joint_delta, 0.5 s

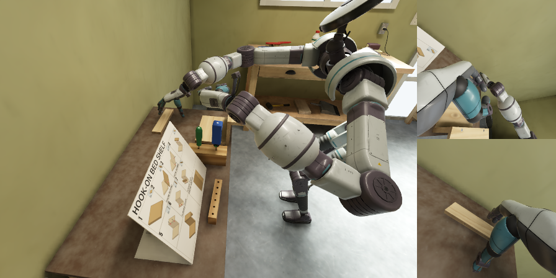R joints 114 17 -91 70 47 -61 64, 969 42 56, 9 0 -100, 100 3 9, 119, tips 22 -13 152, 30 130 153, 6 129 154. L joints 54 70 -7 114 116 -46 66, 680 287 359, 0 -100 -10, -95 -3 31, 4, tips 24 -41 133, 27 -76 135, 9 -54 93. Torso joints 377. Base. Camera 593 1091 727, 11 -77 -62, -99 -14 1

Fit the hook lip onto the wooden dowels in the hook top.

R513422523381549484442466t499521501i499480501m500480500 L499500501500501500499500t500500500i500500500m500500500 B500500500
